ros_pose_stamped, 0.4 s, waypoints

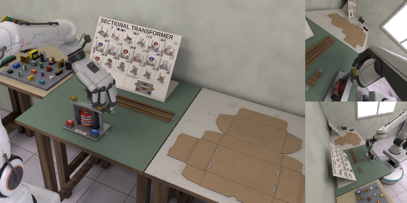R 482 -115 131, -1 0 -100, -15 -99 0, 32, tips 21 40 176, 34 93 178, 9 93 177, -14 57 93, -30 55 83. Base. Camera -436 -604 899, 77 24 -58, 33 -94 5
pose: {position: {x: 0.4819, y: -0.1155, z: 0.1310}, orientation: {x: -0.997, y: 0.076, z: 0.007, w: 0.002}}
gripper: {position: 0.0315}
thumb: {thumb_x: 0.0212, thumb_y: 0.0402, thumb_z: 0.1763}
index: {index_x: 0.0336, index_y: 0.0930, index_z: 0.1783}
middle: {middle_x: 0.0088, middle_y: 0.0931, middle_z: 0.1775}
ring: {ring_x: -0.0138, ring_y: 0.0572, ring_z: 0.0935}
little: {little_x: -0.0298, little_y: 0.0549, little_z: 0.0834}
base: {forward: 0.0000, left: 0.0000, turn_left: 0.000}

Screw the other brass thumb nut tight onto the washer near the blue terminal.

pose: {position: {x: 0.4797, y: -0.1139, z: 0.1312}, orientation: {x: -0.948, y: -0.317, z: 0.000, w: 0.002}}
gripper: {position: 0.0312}
thumb: {thumb_x: 0.0214, thumb_y: 0.0400, thumb_z: 0.1763}
index: {index_x: 0.0336, index_y: 0.0929, index_z: 0.1783}
middle: {middle_x: 0.0088, middle_y: 0.0930, middle_z: 0.1776}
ring: {ring_x: -0.0138, ring_y: 0.0571, ring_z: 0.0936}
little: {little_x: -0.0302, little_y: 0.0554, little_z: 0.0849}
